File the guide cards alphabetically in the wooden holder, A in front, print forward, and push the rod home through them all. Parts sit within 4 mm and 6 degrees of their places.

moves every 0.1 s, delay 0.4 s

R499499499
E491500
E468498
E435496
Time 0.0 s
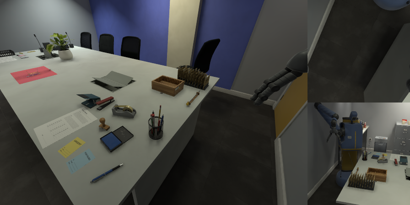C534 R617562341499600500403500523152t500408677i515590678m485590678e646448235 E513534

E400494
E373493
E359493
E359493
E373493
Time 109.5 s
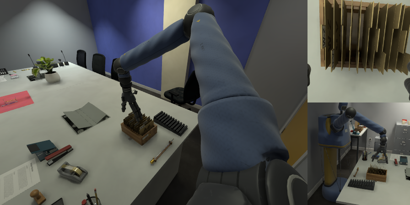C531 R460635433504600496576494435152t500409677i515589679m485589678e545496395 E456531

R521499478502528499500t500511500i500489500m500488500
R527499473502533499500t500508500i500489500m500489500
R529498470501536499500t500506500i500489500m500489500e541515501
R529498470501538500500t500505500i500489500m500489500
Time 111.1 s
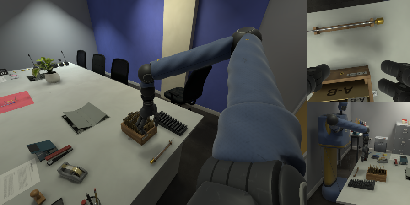C531 R497640396501600499412500452069t500446676i515539668m485537666e596516391 E456531

R511536485501539500500t500511490i500495500m500495500
R509536486501536501500t500509494i500496500m500497500
R508535486501533501500t500507498m500497500
R508534487500529501500t500506500
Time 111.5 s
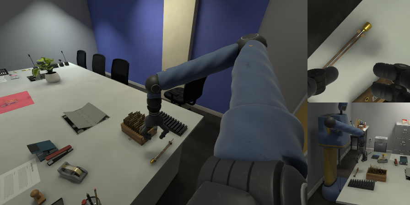C531 R504653388501600499401501512042t500461664i515526660m485526660e601522391 E456531

R506527490500520501500t500506500
R504519493500511500500t500505499i500499499m500498499
R502509495t500502500i500500501m500499500
Rt500502499i500497499m500497499
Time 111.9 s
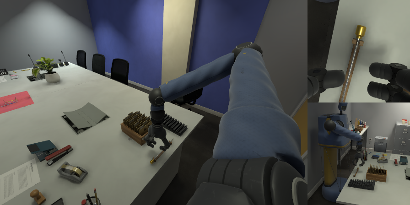C531 R507666383500600500415500553030t500470658i515523660m485523660e601528393 E456531

R500498498500500501500t500506497i500494498m500494498
R500498499t500501500i500501500m500501500
Rt500499501i500502501
hold
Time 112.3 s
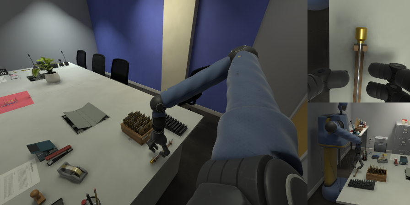C531 R509674381500600499424500565024t500475658i515522660m485522660e599531394 E456531

Rm500502501
R500502499t500505500i500495500m500496500
R501510500
R501516501t500505500i500495500m500495500e498511503
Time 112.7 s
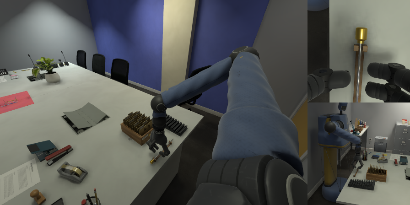C531 R508674381499600499424500565023t500476658i515522660m485522659e600532394 E456531

R501517500t500503500i500495500m500496500e497507503
R500513499t500503500i500495500m500496500e494499503
R500506499i500495500m500495500e492493502
R499501499t500503500i500495500m500495500e495494501
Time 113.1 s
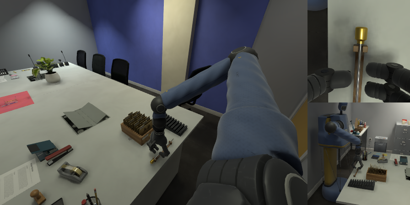C531 R509678382499600499424500565014t500481658i515518660m485518660e599533395 E456531

Rt500504500i500495500m500496500e500498500
Ri500495500m500495500
R501499499t500504500i500496500m500495500
Rt500504500
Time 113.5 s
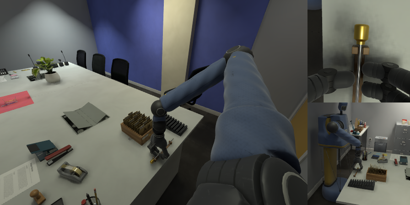C531 R509681381500600499424500565006t500484658i515512660m485513660e595531396 E456531

Rt500504500i500501500m500497500
Rt500501499i500498499m500498499
R500499498t500502498i500497498
R500498498t500502498i500495498m500496498
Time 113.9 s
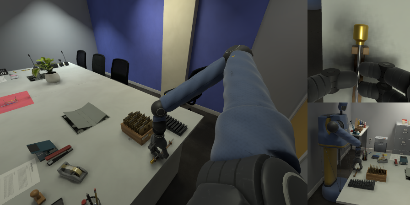C531 R509682382499600499424500565000t500488659i515509660m485509660e595531396 E456531

hold
R500497499
R500496498t500503498
R500494498t500504498m500496498
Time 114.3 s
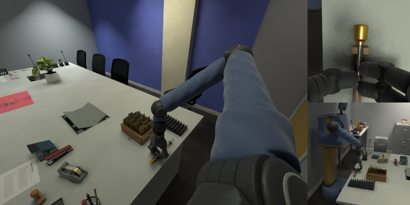C531 R509681382499600499424500565000t500489658i515508660m485508660e595531396 E456531

R501492498i500495498
R501489498t500505497i500495497
R500485499
R502482499500496500500t500506496i500494497m500495497
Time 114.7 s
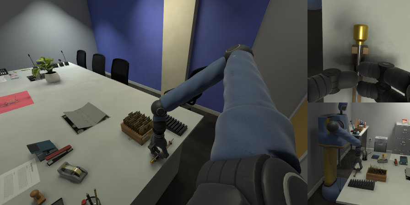C531 R509681381499600499424500565000t500488659i515508660m485508660e595530396 E456531

R508481500500487500500e523505489
R515485500501478500500t500507495i500493496m500494496e533517486
R520491500501473500500e537524484
R522496499500469499500e537526484
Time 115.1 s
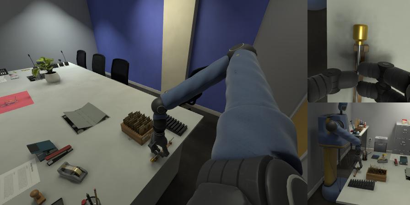C531 R509676381499600499424500564000t500488659i515508660m485508660e597529395 E456531

R523499500500466499500t500509495i500492496m500493496e536528482
R523499500501465499500
R523500500501464499500
R523500500501464499500t500510494i500491495m500491495
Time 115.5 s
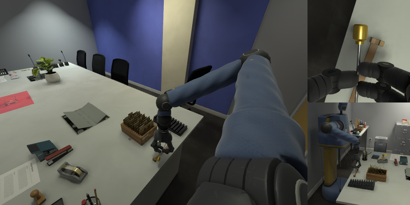C531 R515672382499600500407499537000t500488659i515508660m485508660e610534389 E456531

R522501500500466499500e536564472
R520501501500468500500t500511493i500490494e529558473
R517502505501469499500e519535480
R515503509501467498500t500512492m500490494e512513488
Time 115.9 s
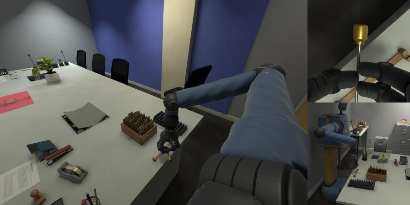C531 R525672382499600500401499487000t500489659i515508661m485508660e625547381 E456531

R505503510501471499500e503501497
R495501510501477499500i500489493m500489493e494485508
R491500507501487500500t500513491i500488493
R494499504
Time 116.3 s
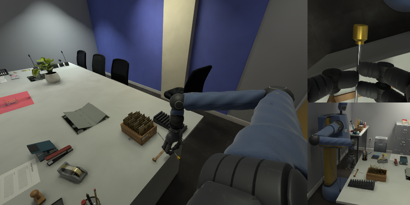C531 R533674385499600499421498439000t500489659i515508661m485508660e637570370 E456531

hold
Rt500514490i500487492m500488492
R499499499500500500500
R499499499
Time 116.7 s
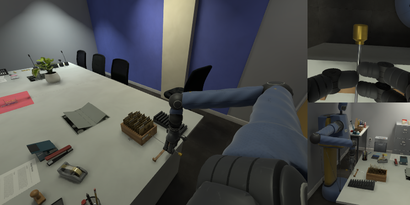C531 R531675388499600499435499424000t500489659i515508661m485508660e635565374 E456531

Rt500516489i500486491m500487491
hold
R498499499
R496500500
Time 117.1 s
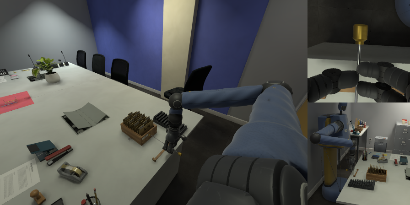C531 R531675388499600499435499424000t500489659i515508661m485508660e633563375 E456531

R494500501t500517488i500485490m500485491
R495500502
R495499502t500518487i500484490m500485490
R497498501
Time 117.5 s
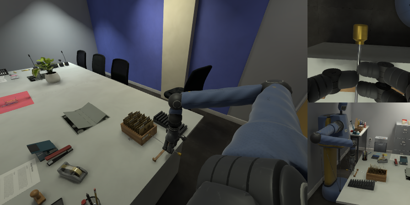C531 R530675389499600499435499424000t500489659i515508661m485508660e632561376 E456531

R497498501
R500498498
hold
hold
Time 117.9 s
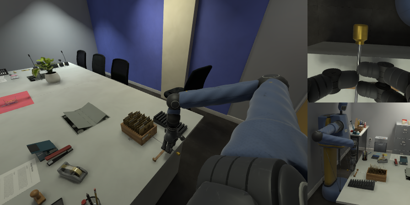C531 R528676389500600499435499424000t500489659i515508661m485508661e630558378 E456531

hold
hold
R500498499
hold
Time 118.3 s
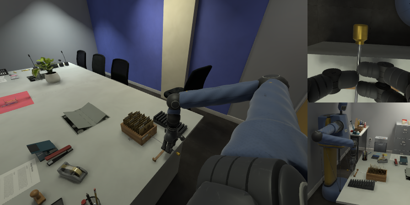C531 R528676389499600499435499424000t500489659i515508661m485508661e630558378 E456531

R501497498
R502496498500499499500
R502496498
R501497498501500499500
R501498498
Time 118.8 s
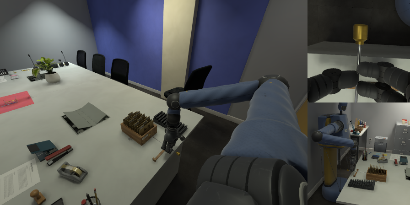C531 R528675389499600499435499424000t500489659i515508661m485508661e630558377 E456531

hold
R500498499
hold
hold
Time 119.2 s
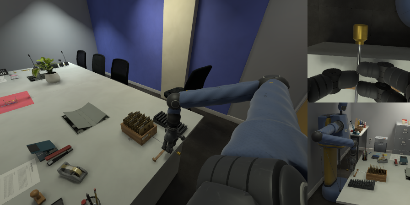C531 R529675389500600500435500424000t500489659i515508661m485508661e631558377 E456531

R498499500
R497499500
R497499501
R497498501
R497498501
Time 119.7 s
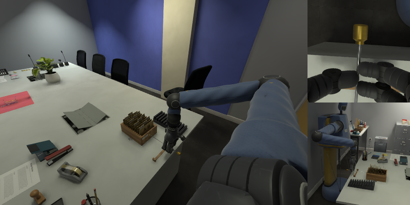C531 R529675389500600500435500424000t500489659i515508661m485508661e630558377 E456531

R497498501
hold
hold
hold
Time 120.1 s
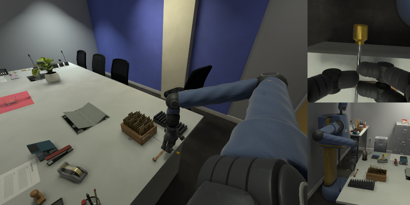C531 R528675390501600500435500424000t500489659i515508661m485508661e628555379 E456531

hold
R497498501
R494498504
R491498507
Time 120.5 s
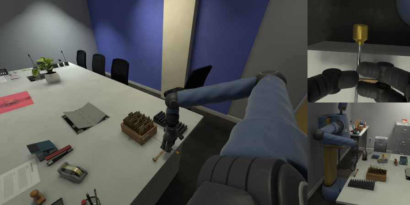C531 R528675390500600500435500424000t500489659i515508661m485508661e628555379 E456531

R488498509
R484497513
R481497515
R479498517
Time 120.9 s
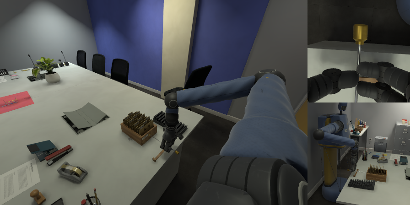C531 R526675392500600500435500424000t500489659i515508661m485508661e624550382 E456531

R478498517
R478498517e474487513
R478497517
R479498517
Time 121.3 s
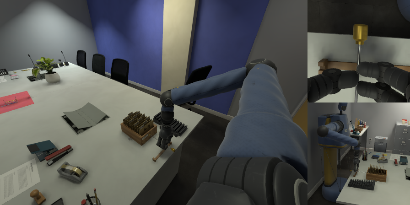C531 R520675397501600500435501424000t500489659i515508661m485508661e616542387 E456531

R479497517
R479498516
R479498516e473486509
R483498514e470484508
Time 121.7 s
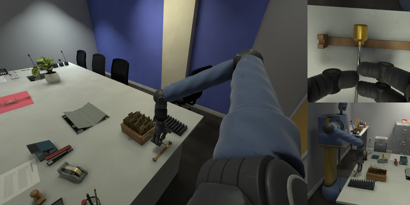C531 R512675404501600500435500424000t500489659i515508661m485508661e603534393 E456531

R487497510e478487505
R493497505
hold
hold
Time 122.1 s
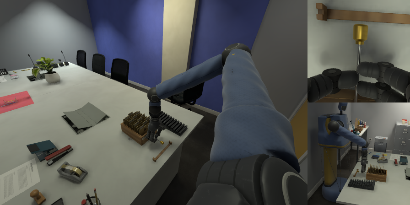C531 R503675412501600500435500424000t500489659i515508661m485508661e591528397 E456531

hold
hold
hold
Rt500509494i500492495m500492495
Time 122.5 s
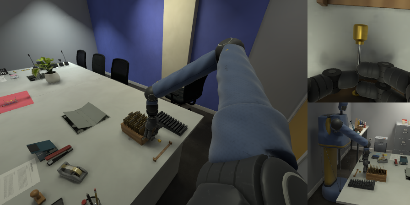C531 R500674415501600500435500424000t500489659i515508661m485508661e586524398 E456531

R500499499t500499500i500499500m500499500
Rt500498500i500501500m500502500
Rt500497500i500503500m500503500
Rt500496500i500505500m500505500
Rt500492500i500511500m500510500
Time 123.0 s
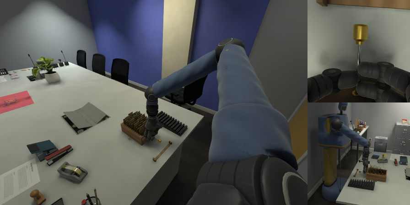C531 R499675415500600500435500424000t500488659i515508661m485508661e585524398 E456531

Rt500494500
hold
hold
Ri500500499
